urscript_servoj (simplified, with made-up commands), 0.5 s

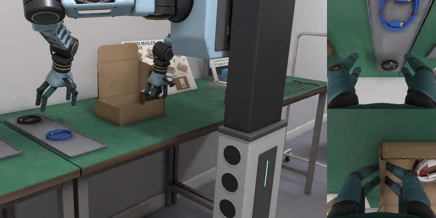R joints 90 31 -125 109 63 -56 0, 427 -110 47, 20 0 -98, 1 100 0, 3, tips 19 -8 130, 19 11 130, -19 10 131, -19 -9 130. L joints 90 68 -116 111 61 -51 -36, 492 305 100, 37 -1 -93, 3 100 0, 98, tips 18 57 131, 19 -57 132, -19 -57 131, -19 57 131. Torso joints 761. Base. Camera -609 901 426, 67 -69 -27, -71 -70 3
right: servoj([1.5777, 0.5333, -2.1886, 1.9029, 1.1031, -0.9809, 0.0078])
right: rq_move(248)
right: set_thumb([0.019, -0.008, 0.130])
right: set_index([0.019, 0.011, 0.130])
right: set_middle([-0.019, 0.010, 0.131])
right: set_ring([-0.019, -0.009, 0.130])
left: servoj([1.5634, 1.1944, -2.0258, 1.9409, 1.0560, -0.8854, -0.6317])
left: rq_move(32)
left: set_thumb([0.018, 0.057, 0.131])
left: set_index([0.019, -0.057, 0.132])
left: set_middle([-0.019, -0.057, 0.131])
left: set_ring([-0.019, 0.057, 0.131])
set_torso([0.761])
set_base([0.000, 0.000, 0.0000])

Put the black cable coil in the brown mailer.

right: servoj([1.5804, 0.5350, -2.1882, 1.9083, 1.1033, -0.9833, 0.0094])
right: rq_move(255)
right: set_thumb([0.019, 0.010, 0.121])
right: set_index([0.019, -0.020, 0.111])
right: set_middle([-0.019, -0.022, 0.109])
right: set_ring([-0.019, 0.022, 0.108])
left: servoj([1.4930, 0.8939, -1.9517, 1.3344, 1.4116, -0.7811, -1.0303])
left: rq_move(31)
left: set_index([0.019, -0.058, 0.131])
set_base([0.000, 0.000, 0.0001])
